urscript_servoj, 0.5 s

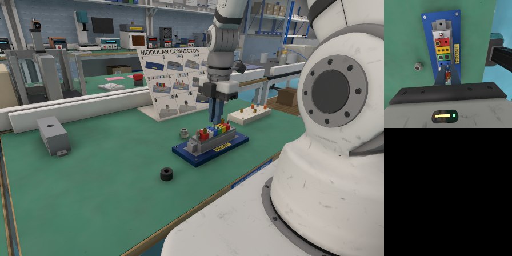R joints 26 25 129 0 25 64, 421 -175 103, 0 0 -100, -100 -1 0, 11. Torso joints 529. Base. Camera 26 275 346, 67 -61 -42, -66 -75 4
servoj([0.4500, 0.4450, 2.2494, -0.0029, 0.4441, 1.1102])
rq_move(230)
set_torso([0.529])
set_base([0.000, 0.000, 0.0000])

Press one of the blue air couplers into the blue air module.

servoj([0.4499, 0.4651, 2.2501, -0.0032, 0.4234, 1.1105])
rq_move(255)
